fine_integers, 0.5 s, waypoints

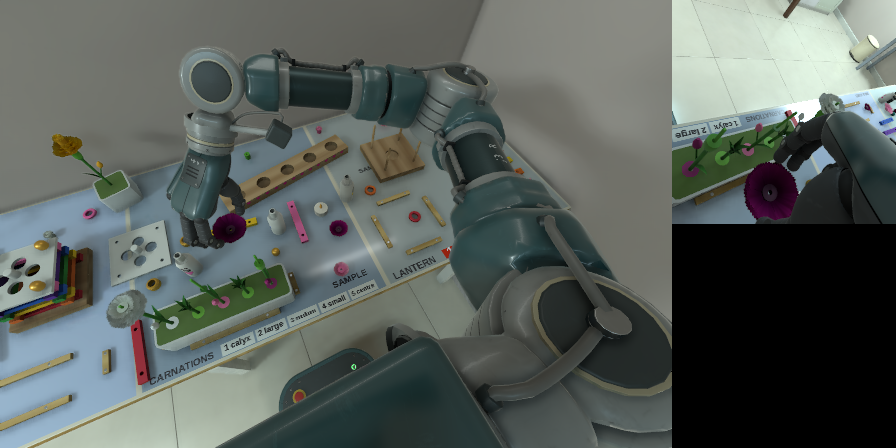R 399 36 213, 2 0 -100, -59 81 -2, 51, tips 15 12 125, 24 78 126, 6 78 125, -10 41 59, -21 40 53. Base. Head -26 60. Camera 114 -32 618, 44 -21 -87, -43 -90 0
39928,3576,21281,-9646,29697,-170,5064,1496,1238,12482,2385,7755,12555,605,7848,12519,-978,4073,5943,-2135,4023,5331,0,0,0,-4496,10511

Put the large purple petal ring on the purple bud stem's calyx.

33875,2088,27716,-9568,29781,-156,3590,1553,1933,12431,2341,7497,12511,599,7566,12466,-989,4096,5925,-2098,4019,5309,20,-19,-1,-4505,10502
